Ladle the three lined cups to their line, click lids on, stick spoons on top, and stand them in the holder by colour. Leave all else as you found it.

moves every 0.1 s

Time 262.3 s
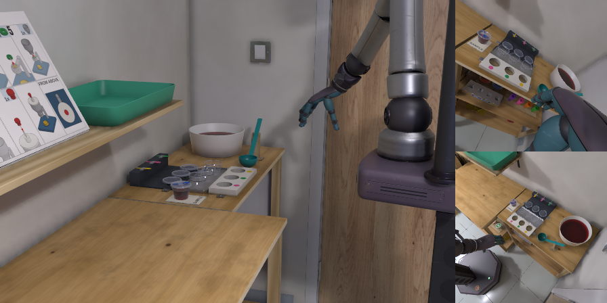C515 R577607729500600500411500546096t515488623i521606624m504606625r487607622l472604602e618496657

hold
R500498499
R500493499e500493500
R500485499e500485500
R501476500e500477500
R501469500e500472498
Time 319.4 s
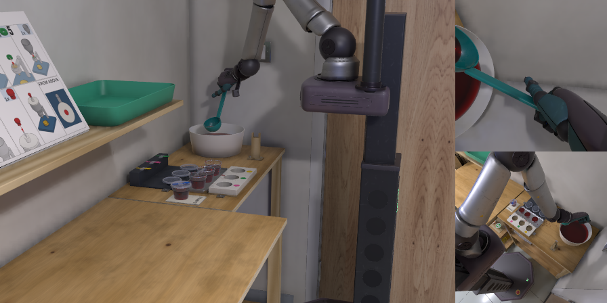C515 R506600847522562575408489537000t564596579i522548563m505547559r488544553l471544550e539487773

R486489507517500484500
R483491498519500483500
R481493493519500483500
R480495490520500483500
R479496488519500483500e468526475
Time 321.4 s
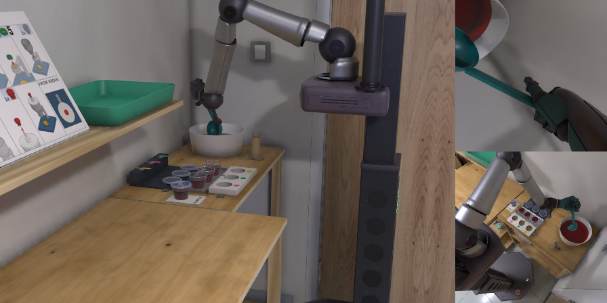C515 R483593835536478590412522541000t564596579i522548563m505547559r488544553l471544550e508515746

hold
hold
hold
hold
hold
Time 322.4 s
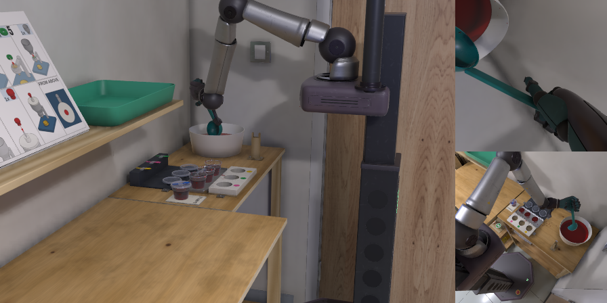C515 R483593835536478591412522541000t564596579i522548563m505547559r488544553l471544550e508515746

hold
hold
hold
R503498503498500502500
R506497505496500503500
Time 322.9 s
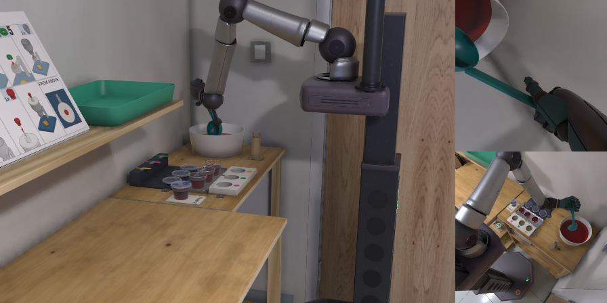C515 R483593835536478591411522541000t564596579i522548563m505547559r488544553l471544550e508515746

R511494511492500507500
R516492515489500510500
R520490521486500513500
R523491524483500515500
R525493526481500517500
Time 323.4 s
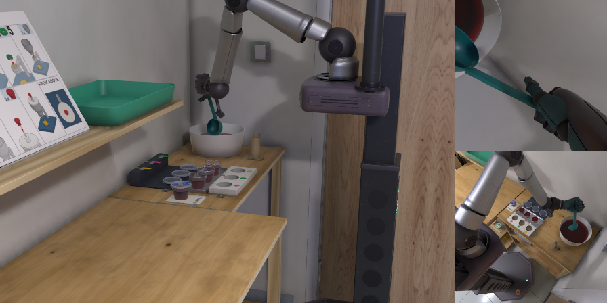C515 R489591841538497592409516538000t564596579i522548563m505547559r488544553l471544550e513505751

R526495526481500518500
R526498526481500518500
R526500524481500517500
R528503520480500517500
R530506516480500517500
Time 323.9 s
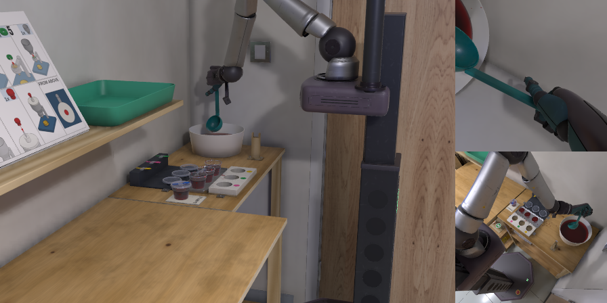C515 R499592851535530589407504535000t564596579i522548563m505547559r488544553l471544550e525493762

R533510509481500517500e540480535
R535513504481500517500e541483536
R537516497481500517500
R539518491482500517500
R542520482483500517500
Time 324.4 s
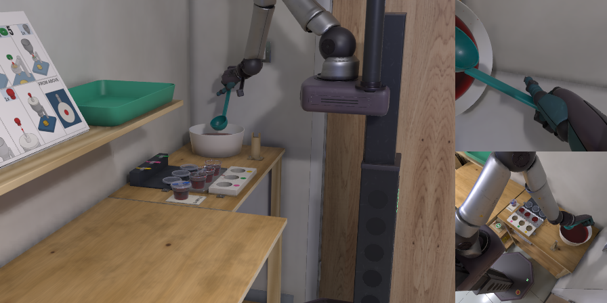C515 R512599852525559577407491536000t564596579i522548563m505547559r488544553l471544550e541486775

R544522475483499516500
R543523469484498514500
R540524466485496512500
R531526466487492510500
R523528468489487508500
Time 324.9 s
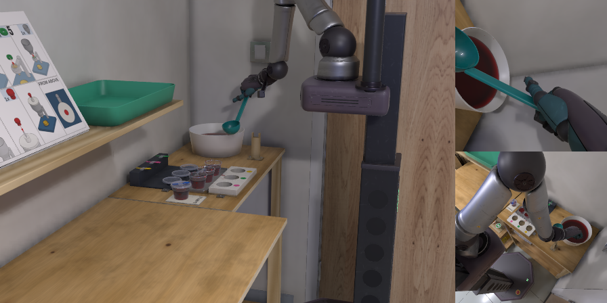C515 R527609841509577564408482536000t564596579i522548563m505547559r488544553l471544550e556486787

R512529471490482507500
R505530473492478505500e527523531
R500531474493477505500
R498532475494478504500
R497534478494482504500
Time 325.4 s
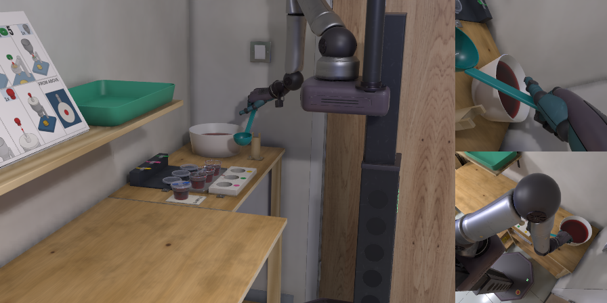C515 R529621830488583554403478512000t564596579i522548563m505547559r488544553l471544550e565495799

R498535483496486502500
R499535489497491502500
R500533494
R501526498
R501518499
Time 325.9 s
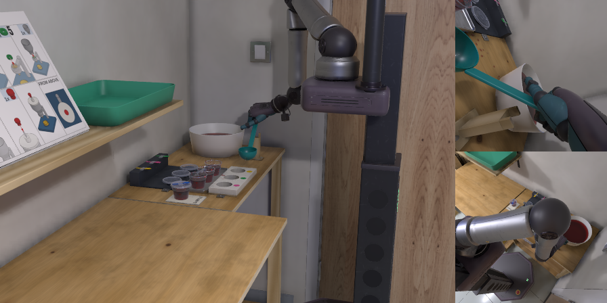C515 R528634825479585549403475501000t564596579i522548563m505547559r488544553l471544550e566509807

R501510499
hold
hold
hold
hold
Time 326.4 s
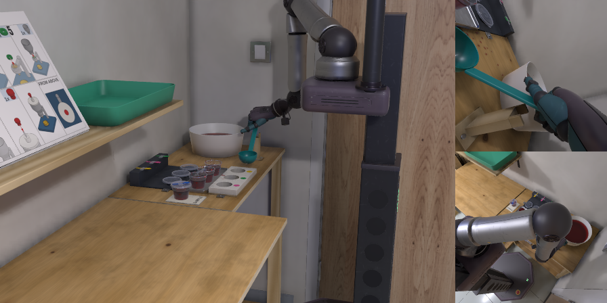C515 R528638825479585548403475501000t564596579i522548563m505547559r488544553l471544550e565511808

hold
hold
R500499498
hold
hold
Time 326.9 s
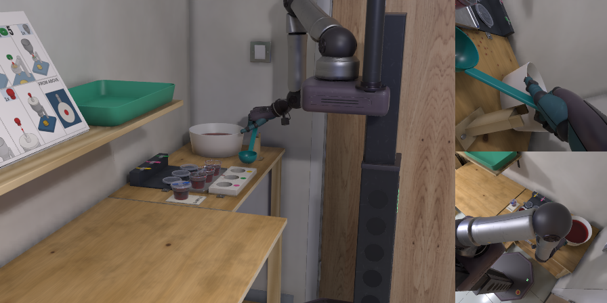C515 R528638825479585548403475501000t564596579i522548563m505547559r488544553l471544550e565511808

hold
R501499499
hold
hold
R501500500
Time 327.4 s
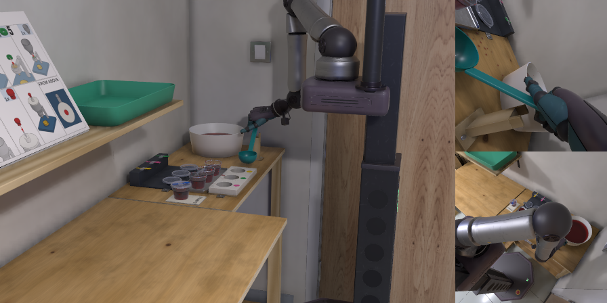C515 R528638825479585548403475501000t564596579i522548563m505547559r488544553l471544550e565511808

R501502502
R502505504
R503508506500500499500
R503509506
R503508506
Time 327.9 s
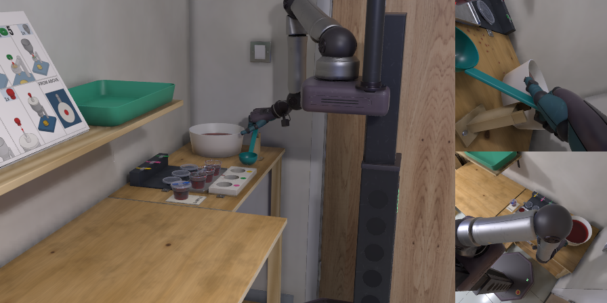C515 R528640827479585548403476501000t564596579i522548563m505547559r488544553l471544550e565513808

R502506505
hold
hold
R501500500
hold
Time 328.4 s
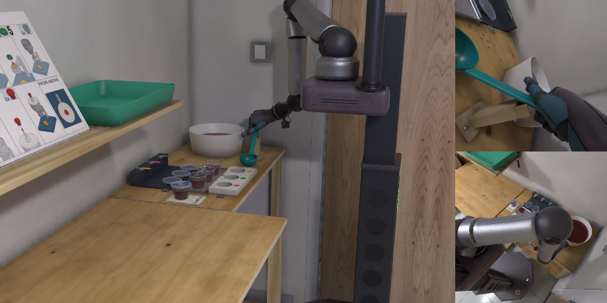C515 R529641828479585548403476501000t564596579i522548563m505547559r488544553l471544550e566515809

hold
hold
R501500499501500500500i500500497r500501498l500500499
Ri500500508m500499509r500498510l500498508
Ri500511530m500510535r500507535l500505528
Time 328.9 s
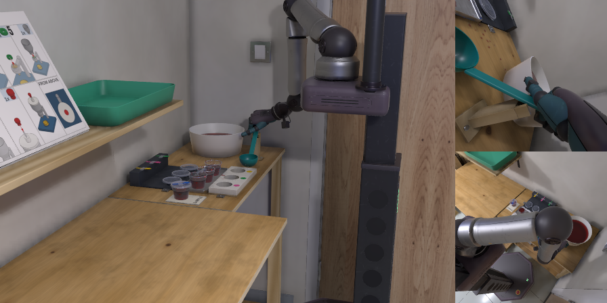C515 R529641828480585549403476501000t564596579i522547564m505547560r488543554l471543551e565515809

Ri500527538m500528547r499529549l498518537
Ri501533532m500537540r497533540l497526531
Rr497528519
Rm499516506r501514505l499510505
Rt501499501l500504502
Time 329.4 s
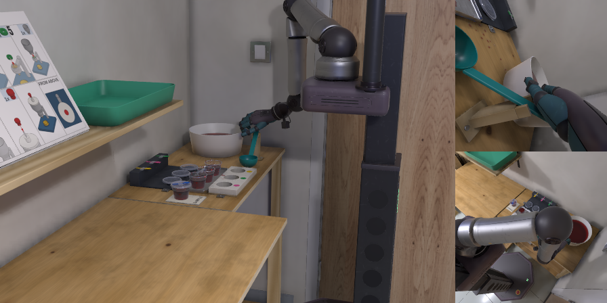C515 R529641828480585549403476501000t564596579i523579605m505580610r486574605l469566590e565515809

Rl500502501
R500498498
R499495495t501498501
R498490491
R496485486t500499500
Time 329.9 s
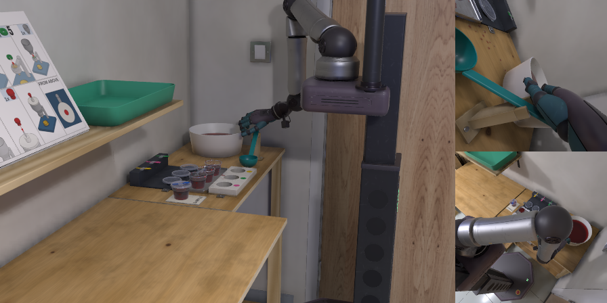C515 R528640827480585549403476501000t565595580i523580605m504584611r487578606l469569591e565514809

R493480480499500500500t500501499
R489477475498500499500t499501499e496476488
R483477469496499498500e493472485
R476477464493497496500e487469479
R468478458490496495500e482467475
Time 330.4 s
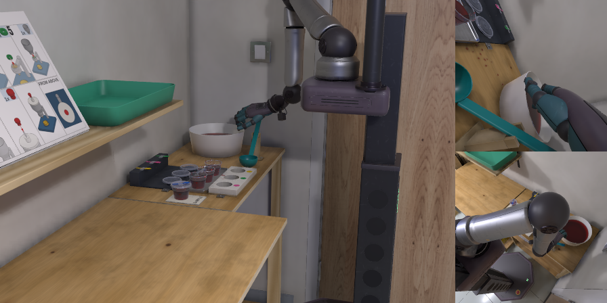C515 R523632818481587546402478500000t564596580i523580605m504584611r487578606l469569591e563505804

R462479454488495494500
R459481452486494493500
R457482452486494492500
R456486453486494492500
R455492455487495493500
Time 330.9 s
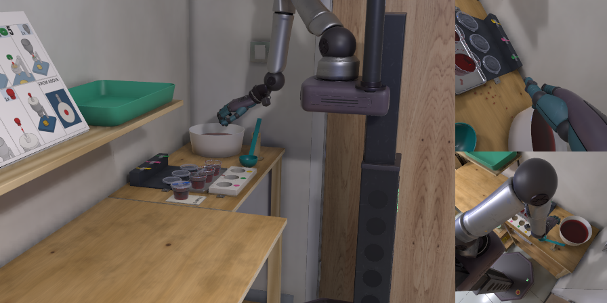C515 R507626799487595528401488496000t564596579i523580605m504584611r487578606l469569591e555492792

R453501459488495494500
R452509463489496495500
R451517466490496495500
R451521468491496495500
R451524468491496496500
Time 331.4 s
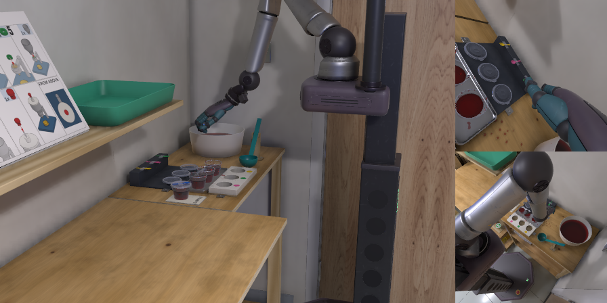C515 R490629785493599514400494492000t564596579i523580605m504584611r487578606l469569591e544495788

R452524470492497496500
R455523472492497496500
R460520475493497497500
R469515480495498498500
R478510486497499499500
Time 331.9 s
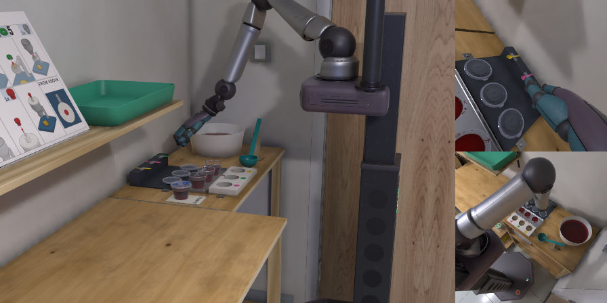C515 R471639772499600502401499487000t564596579i523580605m504584611r487578606l469569591e534507787

R488506492
R495502496499500500500
hold
hold
hold
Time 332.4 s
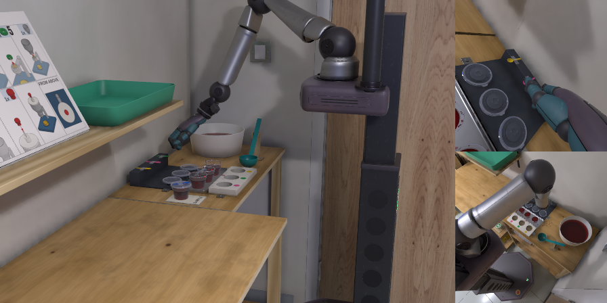C515 R468640770500600501401500487000t564596579i523580605m504584611r487578606l469569591e532509787

hold
hold
R501500500
R501500501
hold
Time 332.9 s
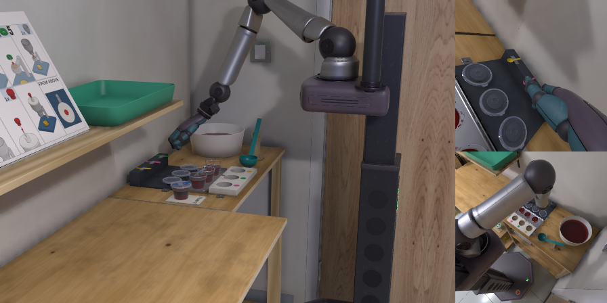C515 R468640770500600501401500487000t564596579i523580605m504584611r487578606l469569591e532509787

hold
hold
hold
Rt507491506i500503506m500501501
Rt512465524i500511516m501506506r500489496l500496499
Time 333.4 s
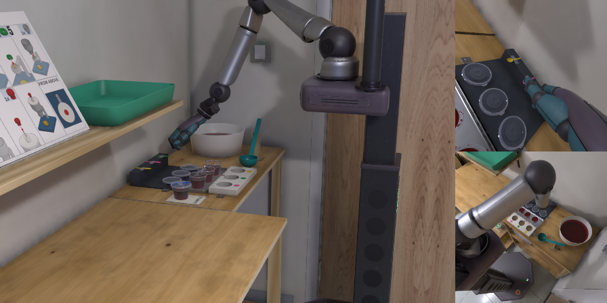C515 R468640771500600501401500487000t565594581i523581607m504585611r487578606l469569591e532509787

Rt497433540i500521518m501510510r501475487l502488496
Rt460412539i501522511m502517511r503466469l507474484
Rt445425523i500512504m501516508r503473467l509475473
Rt457458507r502487475l509484475
Rt480478497i500500501l506496486
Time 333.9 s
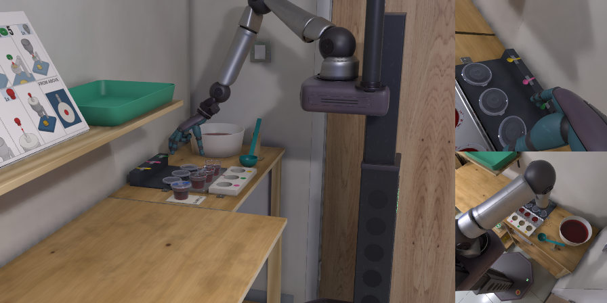C515 R468640771500600501401500487094t526496626i523606624m506606625r490541570l477540566e532509787

Rt489491497r500499496l502500494
R501500500t493504500i500493501m500494500l501500497
R500504500t495512501i500487501m500488500r500500499
R500509500500499500500t498514501m500488500
R500516499m500490500
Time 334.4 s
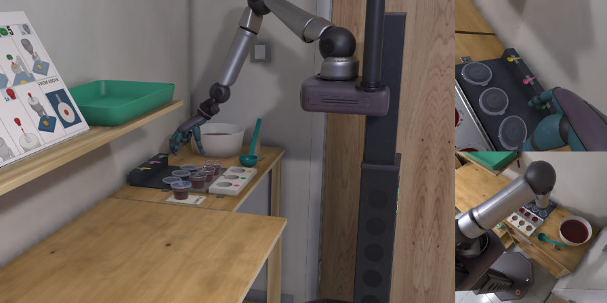C515 R468641771500600501401500487081t515499624i523592627m506596625r490540566l479539560e532511788

R500522500i500500499
R500526500t500506499i500506501m500510501
R500526500499500500500t501519497i500504501m500505501r500500498l500500498
R500522499t500498499i500498499m500497499r501500500l501500500
R501517500i500493499m500491499r500500501
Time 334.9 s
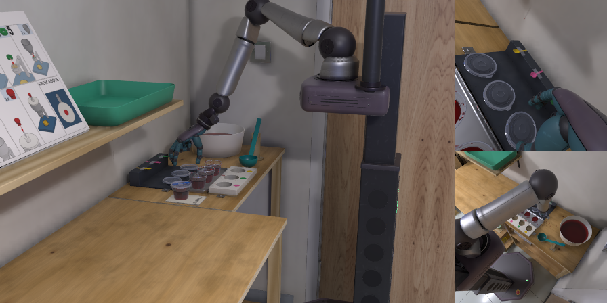C515 R467651771500600500401500486066t515515624i523595627m506596626r490540565l479539559e530519789

R501512500500500500500r500500501l500500501
R501508500t500495500
hold
hold
hold
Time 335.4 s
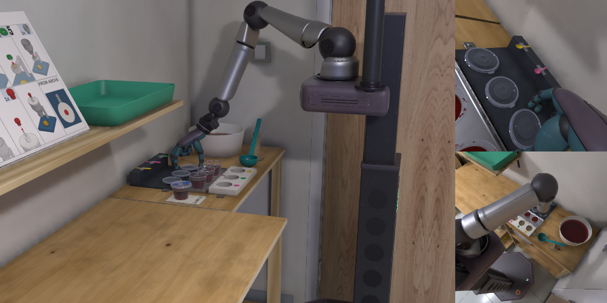C515 R467654771500600500401500486072t515503624i524590626m506590625r490540566l478539560e529522790

hold
Rt500505500i500496500m500495500
hold
Rm500495500
Rt500504500i500496500m500495500
